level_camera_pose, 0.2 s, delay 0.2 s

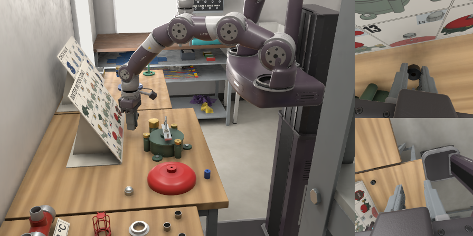R 33 382 1579, 0 100 1, 100 0 8, 35. L -182 634 1267, 0 100 0, 26 0 97, 22. Base. Camera 1545, 0 43 90, 100 1 0
R508596645500600501600500508035 L454659567500600500526500597022 B500500500

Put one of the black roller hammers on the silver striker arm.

L464642563501600500574499567000
